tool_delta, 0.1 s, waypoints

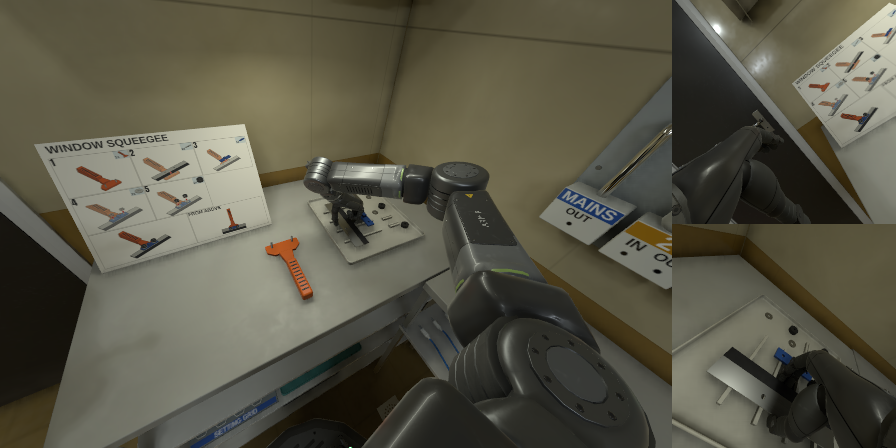R 69 482 557, 0 100 1, 89 0 46, 44, tips 15 15 125, 24 75 125, 6 74 125, -10 41 64, -22 40 58. L -507 341 114, -29 85 44, 47 53 -71, 96, tips 15 12 123, 21 -106 124, 4 -106 125, -13 -107 122, -28 -104 102. Base. Head -39 36. Camera 1302, 5 67 74, 100 -8 0

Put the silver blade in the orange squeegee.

R500500493500499501485t501508499i500498499m500495499r500500497l501500497 L499501499501501500500t500500500i500500500m500500500 B500500500 E501499
